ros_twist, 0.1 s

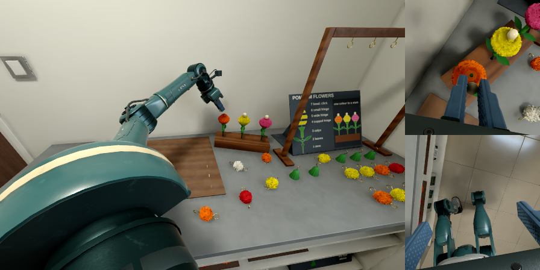R 388 -151 374, 0 0 -100, 0 -100 0, 110. L 551 584 215, 57 -11 -81, -17 -99 1, 15. Base. Head 55 32. Camera 81 73 496, 49 69 -54, 82 -58 0

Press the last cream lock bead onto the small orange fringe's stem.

right_twist: {linear: {x: 0.000, y: 0.000, z: 0.000}, angular: {x: 0.00, y: 0.00, z: 0.00}}
right_gripper: {position: 0.110}
left_twist: {linear: {x: 0.000, y: 0.000, z: 0.000}, angular: {x: 0.00, y: 0.00, z: 0.00}}
left_gripper: {position: 0.000}
cmd_vel: {linear: {x: 0.000, y: 0.000}, angular: {z: 0.00}}
head: {pan: 0.00, tilt: 0.00}
